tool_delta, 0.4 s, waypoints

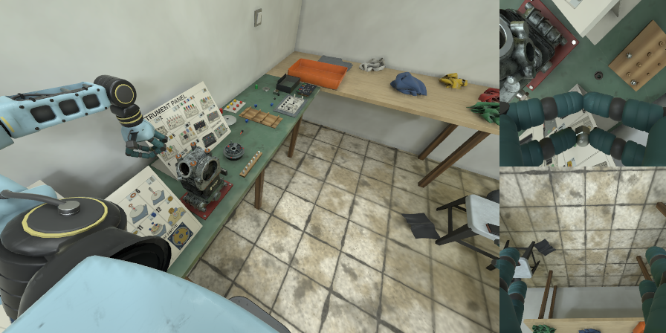R 482 328 58, 18 94 29, -85 0 52, 112, tips 19 -66 131, 19 66 131, -19 66 131, -19 -66 131. L -326 440 434, 2 100 -2, -97 1 -24, 0, tips 19 7 108, 19 -7 108, -19 -13 109, -19 13 109. Base. Head 31 49. Camera 1465, 0 75 66, 100 0 0

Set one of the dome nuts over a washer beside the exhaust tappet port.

R500500500500500500500t500500500i500500500m500500500r500500500 L541426482499498522500t500500499i500501499m500503498r500497498
